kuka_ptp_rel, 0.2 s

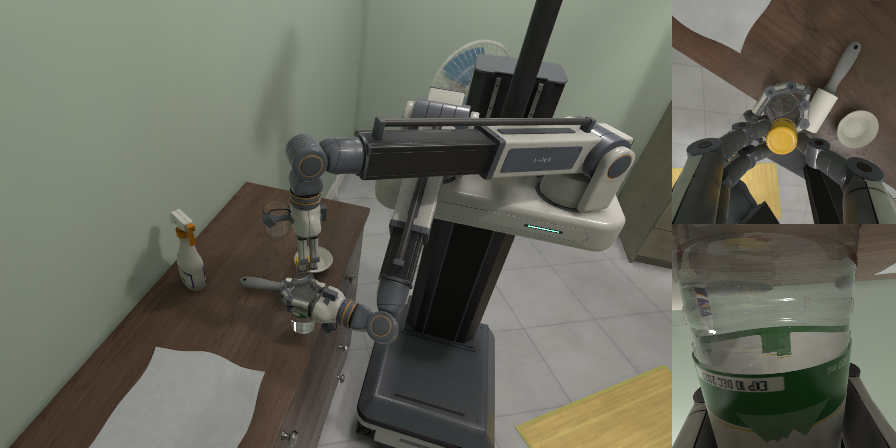R joints 3 55 91 -85 -96 34, 428 -430 109, -18 -98 -1, 98 -18 -1, 0, tips 0 -7 140, 12 0 141, -12 0 141. L joints -55 95 251 0 -95 86, 433 -381 218, 0 -1 -100, -86 -52 0, 20, tips 0 19 144, 12 -20 146, -12 -17 146. Torso joints 712. Camera 1055 -155 832, -76 -20 -62, -29 96 5

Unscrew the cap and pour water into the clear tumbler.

L: PTP_REL {A1 -0.06, A2 0.10, A3 0.6, A4 0.12, A5 -0.10, A6 22.44}
L: GRIP(5.2)
